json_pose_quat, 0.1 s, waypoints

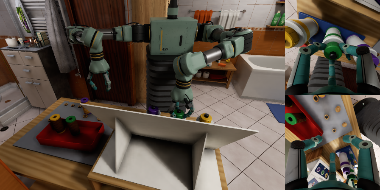R 384 -399 249, 0 0 -100, -26 96 0, 61, tips 0 -39 147, 34 19 146, -33 19 146. L 535 -28 183, 0 1 -100, 55 -84 -1, 38, tips 0 27 145, 21 -13 145, -23 -16 145. Base. Camera 1042 -192 626, -83 0 -55, 1 100 -2
{"right": {"position": [0.384, -0.399, 0.249], "rotation": [0.001, 0.132, -0.991, -0.001], "gripper": 0.061, "thumb": [0.000, -0.039, 0.147], "index": [0.034, 0.019, 0.146], "middle": [-0.033, 0.019, 0.146]}, "left": {"position": [0.535, -0.028, 0.183], "rotation": [0.006, -0.958, -0.286, -0.003], "gripper": 0.038, "thumb": [0.000, 0.027, 0.145], "index": [0.021, -0.013, 0.145], "middle": [-0.023, -0.016, 0.145]}, "base": [0.000, 0.000, 0.000]}

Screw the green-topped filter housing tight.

{"right": {"rotation": [-0.001, 0.129, -0.992, 0.002], "thumb": [0.000, -0.039, 0.146]}, "left": {"position": [0.532, -0.032, 0.184], "rotation": [0.002, -0.999, 0.046, -0.001], "gripper": 0.024, "thumb": [0.000, -0.007, 0.125], "index": [-0.017, 0.010, 0.114], "middle": [0.015, 0.012, 0.114]}}
